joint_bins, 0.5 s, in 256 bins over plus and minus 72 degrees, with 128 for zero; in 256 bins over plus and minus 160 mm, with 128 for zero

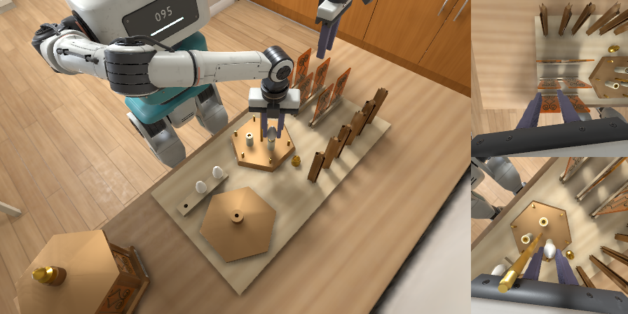R joints 105 -9 -115 72 -66 70 -57, 444 95 125, 0 0 -100, 75 66 0, 31. L joints 109 82 -100 114 96 -98 -138, 373 405 211, 0 0 -100, 18 -98 0, 40. Torso joints 367. Base. Camera 763 -265 781, -43 29 -85, 66 75 -8

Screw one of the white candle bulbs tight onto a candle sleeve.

125 129 132 127 123 132 88 91 128 128 128 128 128 128 128 80 128 128 128 128
